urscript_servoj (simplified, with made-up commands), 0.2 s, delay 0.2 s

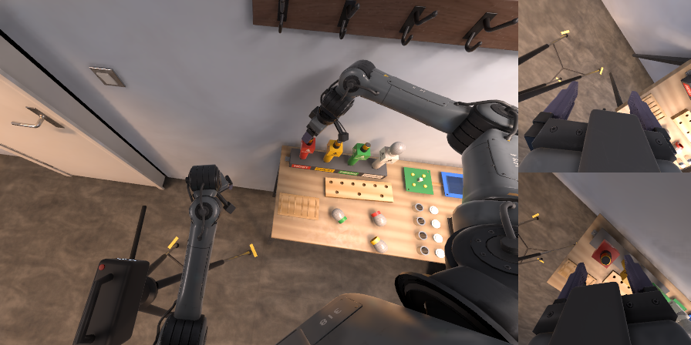R joints 41 64 -53 91 -72 -20 94, 471 -431 259, 15 3 -99, 21 -98 0, 70. L joints 15 -4 -39 90 12 -100 27, 462 -11 241, 12 0 -99, 0 -100 0, 94. Torso joints 710. Base. Camera 207 -30 967, 31 -19 -93, -53 -85 0
right: servoj([0.7198, 1.1242, -0.9291, 1.5948, -1.2562, -0.3537, 1.6354])
right: rq_move(64)
left: servoj([0.2665, -0.0727, -0.6752, 1.5758, 0.2145, -1.7376, 0.4650])
left: rq_move(0)
set_torso([0.710])
set_base([0.000, 0.000, 0.0000])

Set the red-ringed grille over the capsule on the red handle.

right: servoj([0.7393, 1.1490, -0.9472, 1.5970, -1.2804, -0.2862, 1.3340])
set_base([0.000, 0.000, -0.0002])
